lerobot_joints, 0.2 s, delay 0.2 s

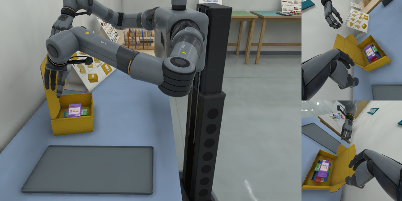R joints 52 66 -29 119 91 -70 -8, 554 -117 1179, 14 4 -99, 42 90 10, 30, tips 17 24 123, 26 69 125, 6 70 125, -15 70 121. L joints 37 75 -25 115 101 -63 -39, 562 210 1096, 22 -2 -97, -23 97 -7, 40, tips 17 -19 123, 26 -75 125, 6 -75 124, -15 -75 121. Torso joints 713. Base. Camera 407 1108 1470, -19 -88 -44, -98 21 0
{"right_j1.pos": 52.1, "right_j2.pos": 65.6, "right_j3.pos": -28.5, "right_j4.pos": 118.9, "right_j5.pos": 90.7, "right_j6.pos": -70.5, "right_j7.pos": -7.6, "right_grip.pos": 31, "right_thumb_x.pos": 16.9, "right_thumb_y.pos": 23.6, "right_thumb_z.pos": 123.5, "right_index_x.pos": 25.6, "right_index_y.pos": 69.5, "right_index_z.pos": 124.8, "right_middle_x.pos": 5.6, "right_middle_y.pos": 70.4, "right_middle_z.pos": 124.6, "right_ring_x.pos": -14.7, "right_ring_y.pos": 70.3, "right_ring_z.pos": 120.9, "left_j1.pos": 37.2, "left_j2.pos": 75.0, "left_j3.pos": -25.4, "left_j4.pos": 115.2, "left_j5.pos": 100.7, "left_j6.pos": -62.7, "left_j7.pos": -39.2, "left_grip.pos": 41, "left_thumb_x.pos": 16.7, "left_thumb_y.pos": -19.0, "left_thumb_z.pos": 123.3, "left_index_x.pos": 26.1, "left_index_y.pos": -74.8, "left_index_z.pos": 124.9, "left_middle_x.pos": 5.6, "left_middle_y.pos": -75.5, "left_middle_z.pos": 124.5, "left_ring_x.pos": -15.1, "left_ring_y.pos": -75.1, "left_ring_z.pos": 121.3, "t1.pos": 713.5, "forward.pos": 0.0, "left.pos": 0.0, "turn_left.pos": 0.0}

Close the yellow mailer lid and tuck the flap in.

{"right_j1.pos": 59.3, "right_j2.pos": 60.9, "right_j3.pos": -39.8, "right_j4.pos": 123.8, "right_j5.pos": 61.1, "right_j6.pos": -73.4, "right_j7.pos": 40.8, "right_grip.pos": 31, "right_thumb_x.pos": 16.7, "right_thumb_y.pos": 23.8, "right_thumb_z.pos": 123.6, "right_index_x.pos": 25.7, "right_index_y.pos": 68.9, "right_index_z.pos": 124.7, "right_middle_x.pos": 5.6, "right_middle_y.pos": 70.6, "right_middle_z.pos": 124.5, "right_ring_x.pos": -15.1, "right_ring_y.pos": 70.4, "right_ring_z.pos": 121.0, "left_j1.pos": 32.5, "left_j2.pos": 80.3, "left_j3.pos": -23.7, "left_j4.pos": 118.8, "left_j5.pos": 97.0, "left_j6.pos": -56.9, "left_j7.pos": -23.9, "left_grip.pos": 41, "left_thumb_x.pos": 16.6, "left_thumb_y.pos": -19.6, "left_thumb_z.pos": 123.3, "left_index_x.pos": 26.2, "left_index_y.pos": -74.9, "left_index_z.pos": 124.9, "left_middle_x.pos": 5.6, "left_middle_y.pos": -75.0, "left_middle_z.pos": 124.1, "left_ring_x.pos": -15.1, "left_ring_y.pos": -75.1, "left_ring_z.pos": 121.4, "t1.pos": 713.4, "forward.pos": 0.1, "left.pos": 0.1, "turn_left.pos": 0.0}
